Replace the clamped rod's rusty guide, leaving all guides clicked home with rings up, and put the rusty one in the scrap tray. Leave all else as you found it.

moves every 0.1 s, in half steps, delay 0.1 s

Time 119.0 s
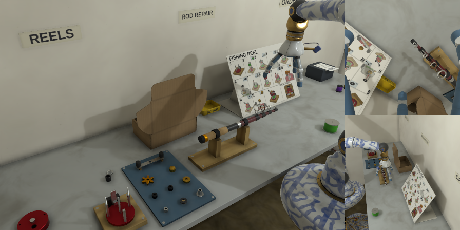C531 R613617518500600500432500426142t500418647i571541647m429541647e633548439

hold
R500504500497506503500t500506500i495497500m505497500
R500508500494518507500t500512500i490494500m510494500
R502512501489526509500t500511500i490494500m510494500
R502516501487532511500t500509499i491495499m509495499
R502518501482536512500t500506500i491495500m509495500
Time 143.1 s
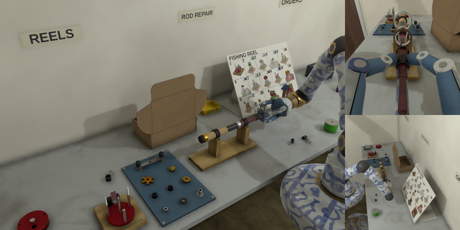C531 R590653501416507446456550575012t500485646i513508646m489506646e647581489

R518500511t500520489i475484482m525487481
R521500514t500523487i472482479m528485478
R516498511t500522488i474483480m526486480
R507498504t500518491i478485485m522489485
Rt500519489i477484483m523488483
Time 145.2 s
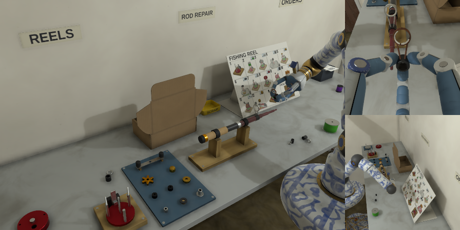C531 R604637520424550458481544588013t500485646i514508646m490507646e644567476

R413466544516518471500t500511495i485491492m511494494
R407478545516518473500t500513494i484490490m513493493
R405488544516518473500t500514493i482488489m515492491
R405492542518520474500i481488488m516491490
R405496544518520474500
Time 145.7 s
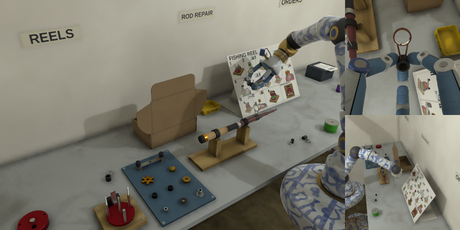C531 R582632531434571477504534594013t500485646i514509646m490507646e633562470

R404498546518518474500m515492491
R404502546518520474500t500514492
R406510547520520474500
R413528546520522472500
R421546547520522472500
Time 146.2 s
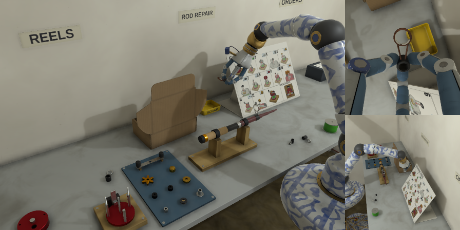C531 R555634545454589502529512595013t500485645i514509646m490507646e614565470

R432564543521520475500
R447578541519520476500
R459582536518518480500
R471576531515514481500
R481562524512510487500
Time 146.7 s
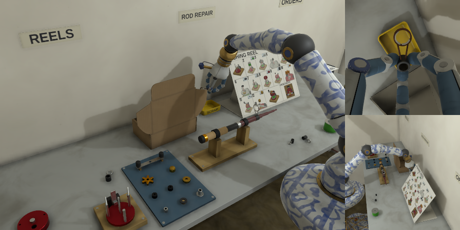C531 R542651556473594522544492589013t500485645i514509646m490507646e599575472

R488546520509508490500
R495526511t500512495i484488490m513494494
Rt500509496i487490492m510496496
Ri486490492m510496495
Rt500510495
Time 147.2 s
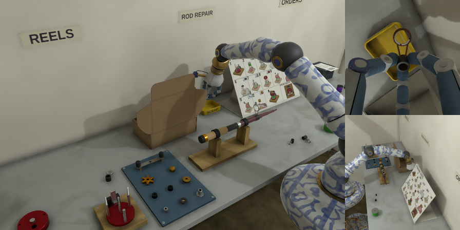C531 R540659559480594528547485587013t500485646i514509646m489507647e592582473

R500504500498500499500
R502524501493500494500
R504544501488500490500
R501552502488500492500
R501548502493502496500
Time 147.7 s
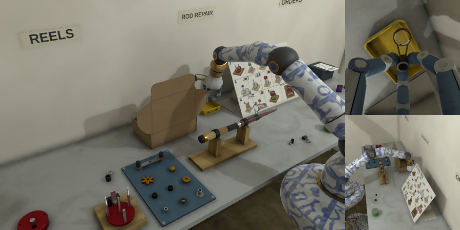C531 R540665559484596522547488588013t500485646i514509646m489507646e590586476

R502542501497500497500
R500534500t500508496i489493494m507496496
R500518500t500503499i496497498m503499499
Rt500499500i501500500m499500500
Rt500499500i501500500m499501500
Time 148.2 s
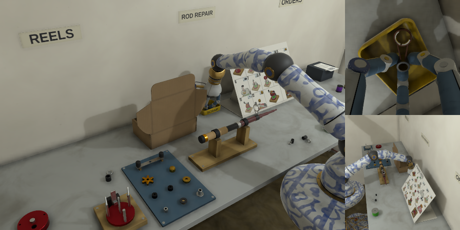C531 R540674559486597520547489588015t500484646i515509646m489507647e589592479

Rt500498500i501501500m499501500
Rt500498500i502501500m498501500
Rt500497500i503501500m497502500
Ri502501500m497502500
Ri501500500m496502500
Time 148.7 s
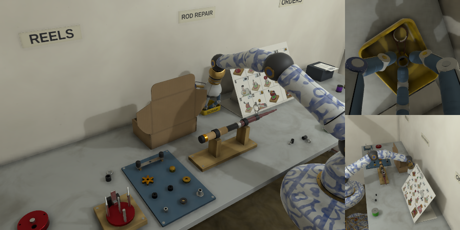C531 R540674559486597520547489588022t500481646i518511647m486509647e589592479

Rt500499500
Rm497501500
hold
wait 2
R501472498498502499500
R506442493498506499500t500497500i502501500m498501500
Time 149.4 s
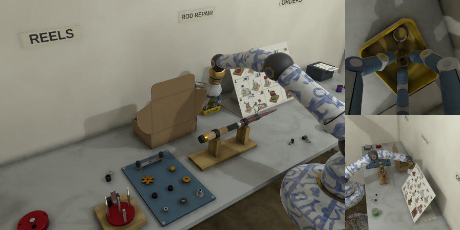C531 R540674559486597520547489588026t500479646i518511647m482511647e589592479

R520426472496518501500
R537426450489532501500i502501500m498501500
R547428436485542502500
R550432433485546502500
R551434429485546500500
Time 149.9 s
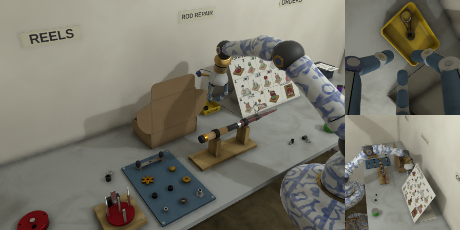C531 R547656550488598516564495576031t500477646i520512647m480512647e593578470

R550436425485546500500
R549440420484546500500
R546442417484548498500
R542446414487548496500
R539450411487548496500
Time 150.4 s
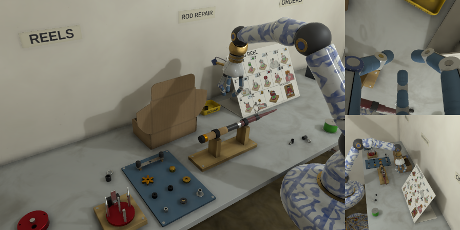C531 R560639529492599508590504542031t500476646i520512647m479512647e601561454

R524458407485548496500
R504466402485548494500
R475480404487544494500
R451494408489542495500
R431508419491536493500
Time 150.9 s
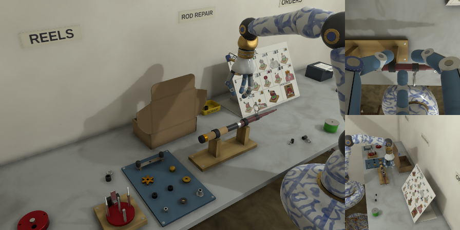C531 R562629502497600498600503496031t500476646i520512647m479512647e610552437

R421514426491530493500
R415516431493528496500
R419518432493526496500
R422516435493524496500
R430516445495522496500
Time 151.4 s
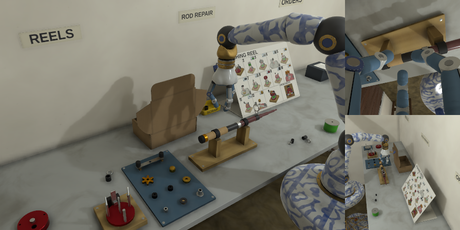C531 R542633481501600492595497468031t500476646i520512647m479512647e599556433

R449512459496518499500
R470506473498510501500
R487502488498504501500
hold
hold
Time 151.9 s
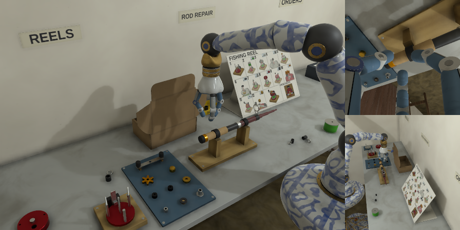C531 R532635473501599489591494458031t500476646i520512647m479512647e595558432

hold
hold
B501505500
B503513500
B506522500
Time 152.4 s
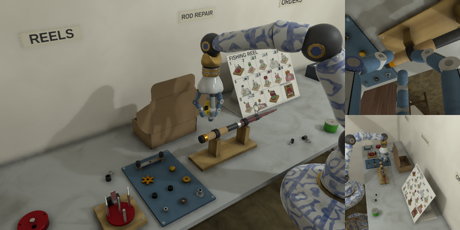C531 R531635473501599489591495458031t500476646i520512647m479512647e593558431

B509530500
B511538501
B512545501
B514552501
B516556500
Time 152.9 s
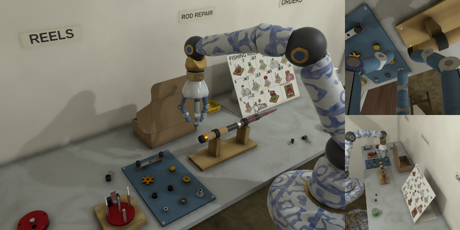C531 R513635462501599489591495459031t500476646i520512647m479512647e574558419

R498500499 B516559500
B517561500
B517562501
B517561501
B516559501
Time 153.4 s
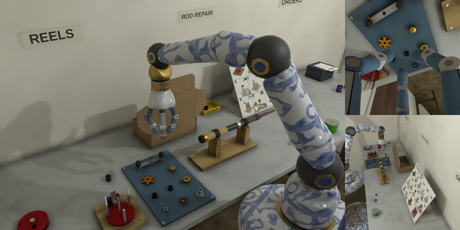C531 R484635443501599489591494459031t500476646i520512647m479512647e544558401

B515556501
B514551500
B513546500
B511539500
B508531501
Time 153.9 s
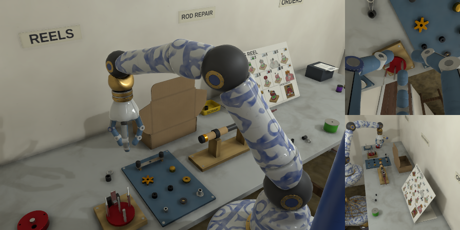C531 R461635429501599489591494459031t500476646i520512647m479512647e525558388

B505522501
B503513500
hold
hold
hold
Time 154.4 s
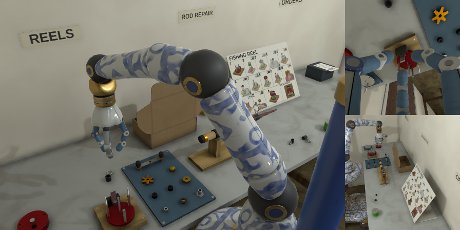C531 R452635423501599489591494459031t500476646i520512647m479512647e515558382

hold
R493518509
R486536519
R479556530
R476566535
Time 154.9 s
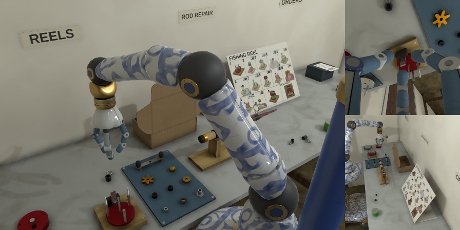C531 R451639425501599489591494459031t500476646i520512647m479512647e513560384

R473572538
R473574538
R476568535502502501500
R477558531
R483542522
